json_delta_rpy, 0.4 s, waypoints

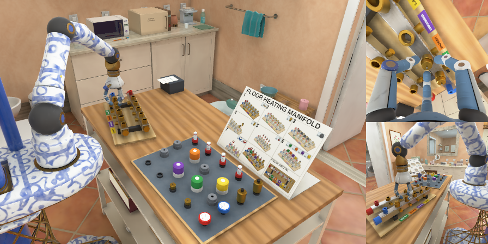R 429 344 102, -2 0 -100, -20 98 0, 37, tips 0 -26 146, 23 13 146, -23 13 147. Base. Camera -25 -960 801, 47 71 -52, 84 -55 1

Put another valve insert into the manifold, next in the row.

{"arm": {"position": {"x": -2.6, "y": -42.8, "z": 27.4}, "rotation": {"roll": 0.1, "pitch": -0.1, "yaw": -5.7}, "thumb": {"thumb_x": 0.0, "thumb_y": -0.1, "thumb_z": 0.0}, "index": {"index_x": 0.2, "index_y": -0.1, "index_z": 0.0}, "middle": {"middle_x": -0.7, "middle_y": 0.2, "middle_z": -0.7}}, "base": {"forward": 0.3, "left": 0.3, "turn_left": 0.0}}
